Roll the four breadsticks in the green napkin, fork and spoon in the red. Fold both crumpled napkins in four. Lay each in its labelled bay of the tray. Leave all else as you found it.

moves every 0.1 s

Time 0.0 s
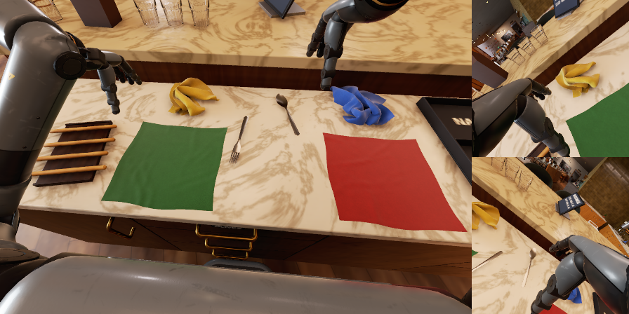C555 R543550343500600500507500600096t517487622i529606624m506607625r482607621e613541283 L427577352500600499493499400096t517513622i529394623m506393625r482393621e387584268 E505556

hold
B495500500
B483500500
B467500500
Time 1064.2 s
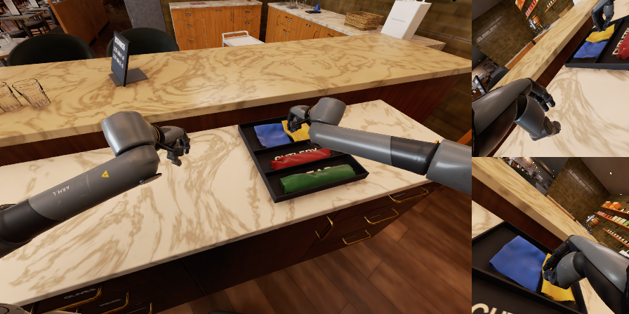C545 R554609401496597525485475596000t517540623i524552625m506550624r487551621e605553289 L458599349502599510485510402031t517477623i526430625m506430625r485430621e384579266 E506546

R500500500e501507500 Le500510506
Re501506499
Re500504500 L500500500e501506504
L500501500e501507502
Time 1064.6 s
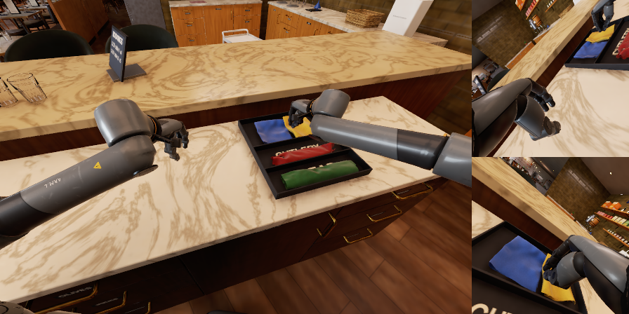C545 R554603401496597525485475596000t517540623i524552625m506550624r487551621e605551288 L458594349502599510485510402031t517477623i526430625m506430625r485430621e384578268 E506546

R500501500
hold
hold
hold
R496501502
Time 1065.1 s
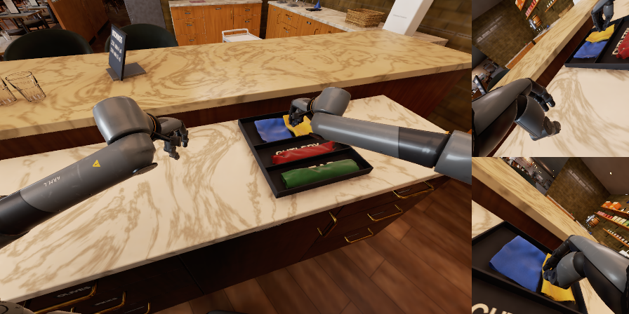C545 R554602401496597525485475596000t517540623i524552625m506550624r487551621e605550288 L458593349502599510485510402031t517477623i526430625m506430625r485430621e384578268 E506546

R490501505502501500500
R484502509504501501500
R480503511505501501500 L500500500
R477504512505501500500
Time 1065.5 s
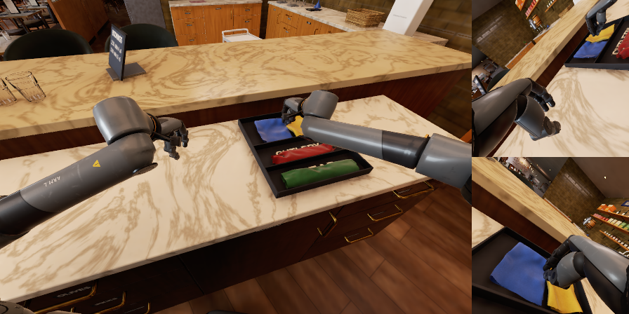C545 R546603405496595530487470594000t517540623i524552625m506550624r487551621e601554291 L458593349502599510485510402031t517477623i526430625m506430625r485430621e384578268 E506546

R477504512505501500500
R478505511505501501500
R480505511505501501500
R482505510505501501500
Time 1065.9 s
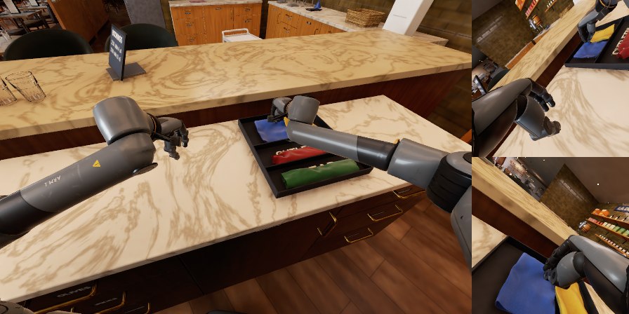C545 R537605410495593536488463592000t517540623i524552625m506550624r487551621e594560296 L458593349502599510485510402031t517477623i526430625m506430625r485430621e384578268 E506546

R483506509504501500500
R485507508503500500500
R487506508503500500500
R489507507
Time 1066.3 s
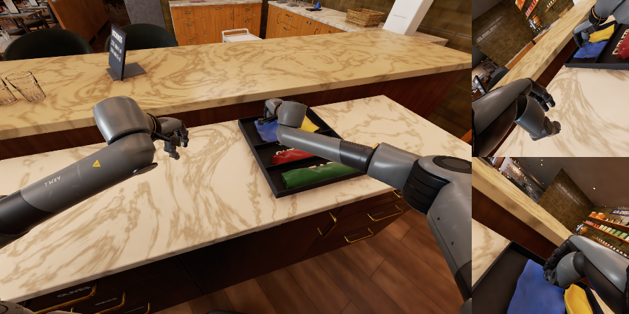C545 R531608414496591540489459591000t517540623i524552625m506550624r487551621e588565298 L458593349502599510485510402031t517477623i526430625m506430625r485430621e384578268 E506546

R490507506502500501500
R491508506
R492509505502500500500
R494509504
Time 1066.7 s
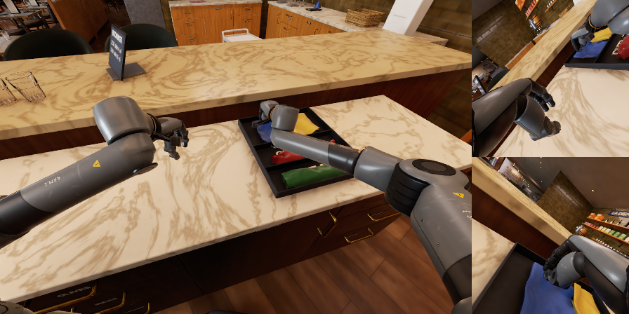C545 R527612416495590542489457590000t517540623i524552625m506550624r487551621e583568300 L458593349502599510485510402031t517477623i526430625m506430625r485430621e384578268 E506546

R496508504e492503503
R496506503e494501502
R498504502e496502501
Re498502500
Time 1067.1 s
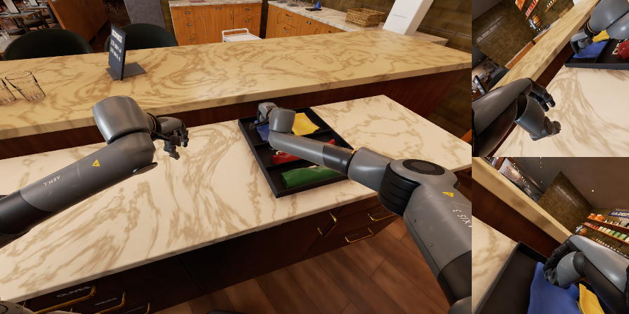C545 R526614418495590543489457590000t517540623i524552625m506550624r487551621e580569300 L458593349502599510485510402031t517477623i526430625m506430625r485430621e384578268 E506546

hold
hold
hold
R500501500
R500502500
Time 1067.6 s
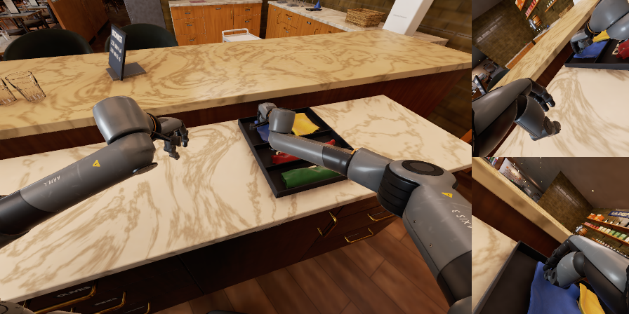C545 R526615418495590543489457590000t517540623i524552625m506550624r487551621e580570300 L458593349502599510485510402031t517477623i526430625m506430625r485430621e384578268 E506546

R500503500
R500504500
R500504500
R500505500
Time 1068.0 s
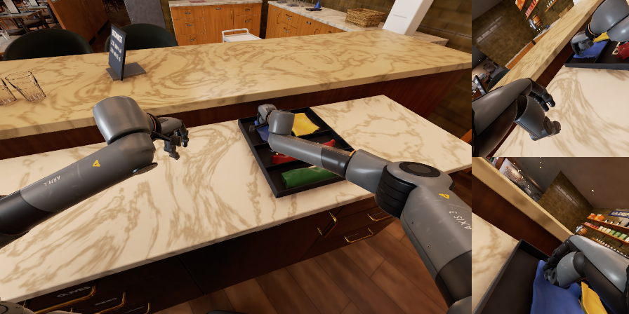C545 R526616418495590543489457590000t517540623i524552625m506550624r487551621e579571300 L458593349502599510485510402031t517477623i526430625m506430625r485430621e384578268 E506546

R500505500
R500505500t501506498i499493498m500498499r500496500
R500505500t502513496i499489497m500496498
R500505500t502519493i499486495m500494497
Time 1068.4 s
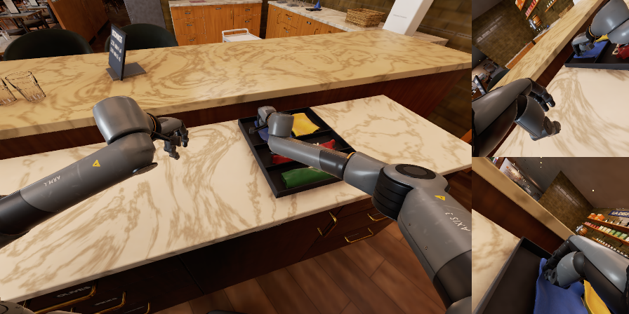C545 R526619418495590543489457590000t516541623i524550625m506549624r487548621e578572300 L458593349502599510485510402031t517477623i526430625m506430625r485430621e384578268 E506546

R500505501
R500504501
R500503500
R500503500
R500503500
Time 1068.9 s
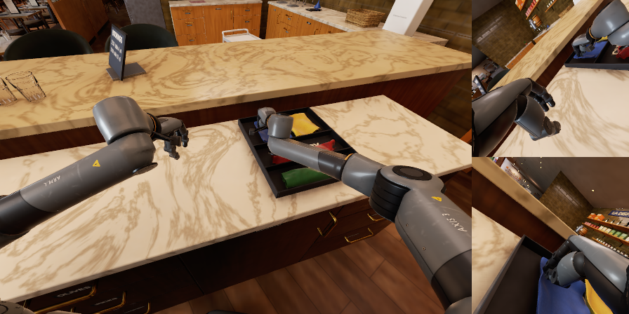C545 R526620418495590543489457590000t515542623i524549624m506549624r487547621e577573300 L458593349502599510485510402031t517477623i526430625m506430625r485430621e384578269 E506546

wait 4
R500502500
R499502500
hold
R499502500
R498501499
R497501499
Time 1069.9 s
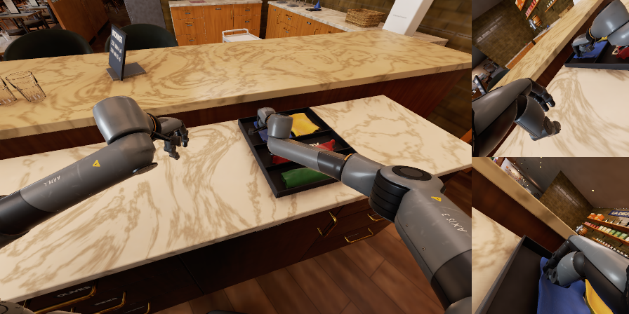C545 R525620418495590543489457590000t515542623i524549624m506549624r487547621e577573300 L458593349502599510485510402031t517477623i526430625m506430625r485430621e384578269 E506546

R496501499
R495501498
R495501498
R496501498
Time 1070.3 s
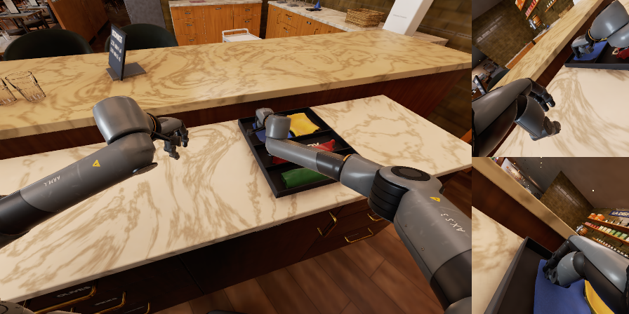C545 R524620417495590543489457590000t515542623i524549624m506549624r487547621e577573300 L458593349502599510485510402031t517477623i526430625m506430625r485430621e384578269 E506546

R497501498
R497500499
hold
hold
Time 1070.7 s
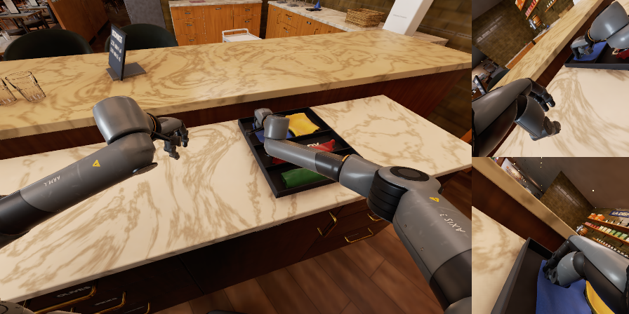C545 R523620417495590543489457590000t515542623i524549624m506549624r487547621e577574300 L458593349502599510485510402031t517477623i526430625m506430625r485430621e384578268 E506546

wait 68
R500501499
hold
R500501500
R500502500
R500502500
hold
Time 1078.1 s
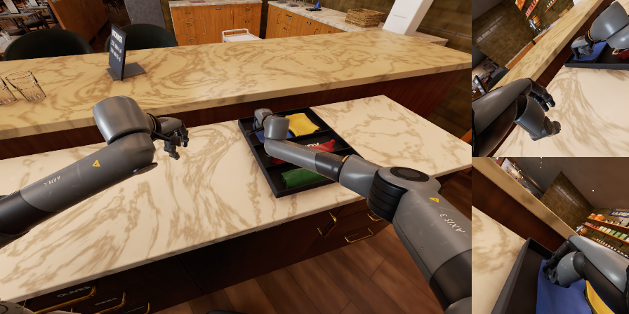C545 R523620417495590543489457590000t515542622i524549624m506549624r487547621e577574300 L458593349502599510485510402031t517477623i526430625m506430625r485430621e384578269 E506546

R500503500
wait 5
R499503500
R498503499
R497503499
R496503499
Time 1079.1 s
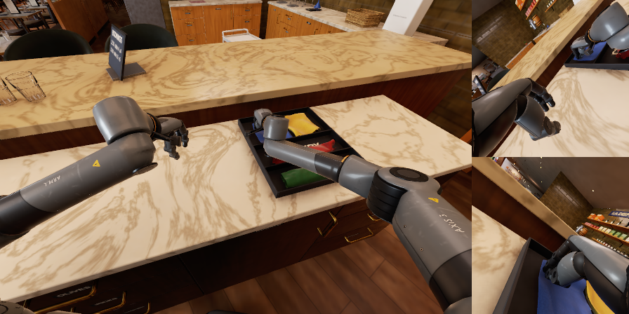C545 R522620417495590543489457590000t515543622i524549624m506549624r487547621e576574300 L458593349502599510485510402031t517477623i526430625m506430625r485430621e384578269 E506546

R496503499m500494497
R495503498
R496502498
R496502499
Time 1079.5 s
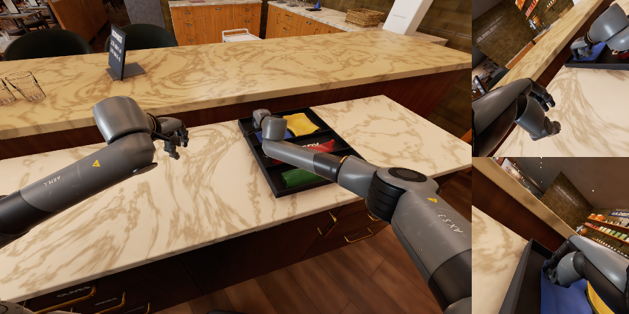C545 R521620416495590543489457590000t515543622i524549624m506550624r487547621e576574300 L458593349502599510485510402031t517477623i526430625m506430625r485430621e384578269 E506546

R496502499
hold
R497502499
hold
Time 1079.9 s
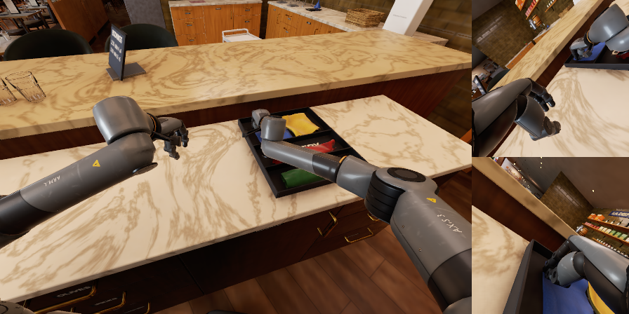C545 R520620416495590543489457590000t515543622i524549624m506550624r487547621e576574300 L458593349502599510485510402031t517477623i526430625m506430625r485430621e384578269 E506546

hold
hold
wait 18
R499500500e501497501
R499498500e502496500
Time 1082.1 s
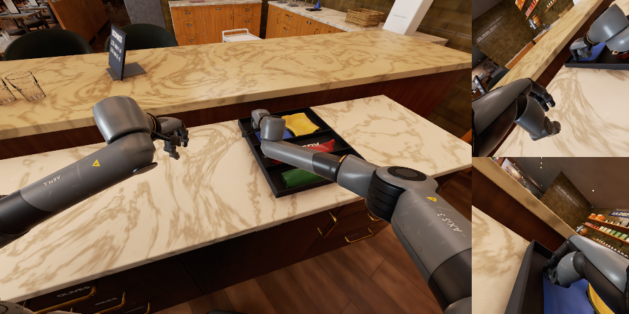C545 R520620416495590543489457590000t515543622i524549624m506549624r487547621e576574300 L458593349502599510485510402031t517477623i526430625m506430625r485430621e384578269 E506546

R501495500e503496500
R502492500e504495500
R503490501e504494500
R503489501e504494501
